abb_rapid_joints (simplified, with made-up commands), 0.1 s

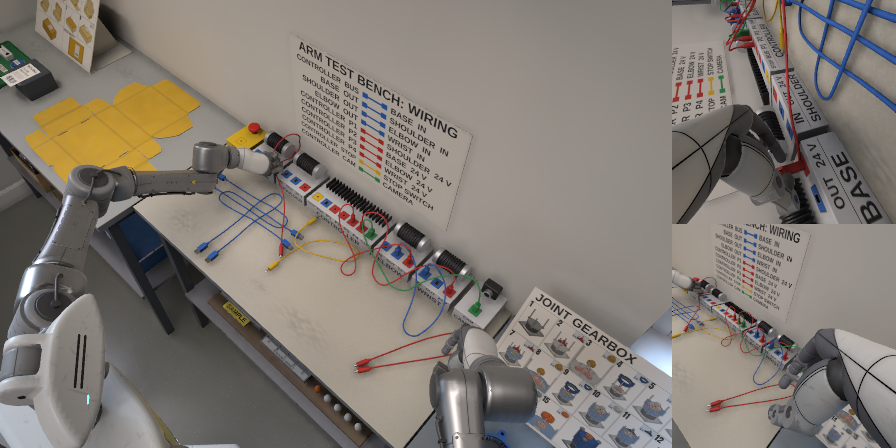R joints 73 98 -57 120 112 -52 25, 564 -329 1123, -12 32 -94, 93 37 0, 12, tips 15 31 134, 17 71 135, 7 47 80, -11 43 71. L joints 57 65 -84 66 29 12 -11, 843 479 876, 82 28 -51, -30 95 4, 7, tips 17 -35 122, 18 -68 123, 7 -48 70, -11 -46 62. Torso joints 680. Base. Camera 132 -455 2058, 44 42 -79, 69 -73 0
T_ROB_R: MoveAbsJ [72.9,98.0,-57.4,120.1,112.5,-52.2,25.5], v10, fine, tool0;
T_ROB_R: g_MoveTo 12.0;
T_ROB_R: Set_thumb [15.3,30.6,134.0];
T_ROB_R: Set_index [16.7,70.5,135.0];
T_ROB_R: Set_middle [6.8,47.0,80.3];
T_ROB_R: Set_ring [-10.7,43.5,71.3];
T_ROB_L: MoveAbsJ [57.3,64.9,-84.3,65.7,29.2,11.9,-11.4], v10, fine, tool0;
T_ROB_L: g_MoveTo 7.1;
T_ROB_L: Set_thumb [17.1,-34.8,121.8];
T_ROB_L: Set_index [18.1,-68.2,123.1];
T_ROB_L: Set_middle [7.1,-48.1,69.9];
T_ROB_L: Set_ring [-10.7,-45.6,61.7];
Set_torso [679.8];
Set_base [0.0,0.0,0.0];

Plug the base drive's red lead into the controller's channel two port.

T_ROB_R: g_MoveTo 11.9;
T_ROB_R: Set_thumb [14.9,30.3,133.9];
T_ROB_R: Set_index [16.5,71.0,135.1];
T_ROB_R: Set_middle [6.7,46.8,80.2];
T_ROB_R: Set_ring [-10.7,42.8,70.9];
T_ROB_L: MoveAbsJ [56.6,68.6,-82.1,72.0,28.2,8.9,-11.0], v300, fine, tool0;
T_ROB_L: g_MoveTo 10.9;
T_ROB_L: Set_thumb [17.1,-31.8,121.8];
T_ROB_L: Set_index [17.6,-70.8,123.1];
T_ROB_L: Set_middle [7.1,-47.1,77.9];
T_ROB_L: Set_ring [-10.7,-43.6,68.8];
Set_base [-0.3,-0.2,0.0];
